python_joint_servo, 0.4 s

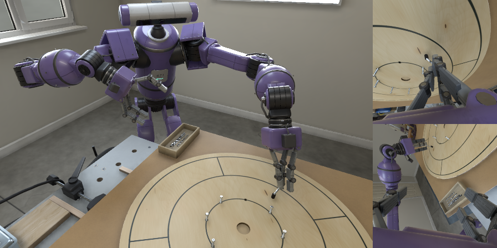R joints 64 87 -18 124 -67 51 71, 533 -92 246, 29 76 -58, -20 -54 -82, 128. L joints 104 56 -62 60 -106 68 -164, 854 223 108, 46 -5 -88, 20 98 5, 3. Torso joints 410. Camera 1270 -190 625, -82 23 -52, 27 96 0
right.servo_j([1.119, 1.515, -0.307, 2.164, -1.172, 0.893, 1.243])
right.gripper.move(0.128)
left.servo_j([1.808, 0.971, -1.083, 1.051, -1.847, 1.189, -2.855])
left.gripper.move(0.003)
torso.move(0.410)

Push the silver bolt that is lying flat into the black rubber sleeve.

right.servo_j([1.118, 1.515, -0.306, 2.163, -1.171, 0.893, 1.242])
left.servo_j([1.832, 0.953, -1.120, 1.063, -1.900, 1.215, -2.825])
left.gripper.move(0.005)
